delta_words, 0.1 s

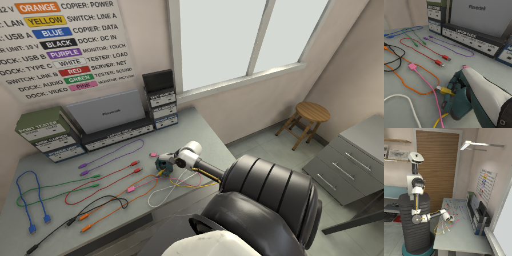R -147 698 355, -32 87 -39, -77 0 63, 1, tips 18 34 106, 19 58 108, 7 43 71, -10 40 64, -21 39 57. Base. Head -51 46. Camera 1500, 1 72 69, 100 -1 0

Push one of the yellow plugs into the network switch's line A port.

R right 0 close 1t502520488i504480486m500500497r500500497l501501498 B500500500
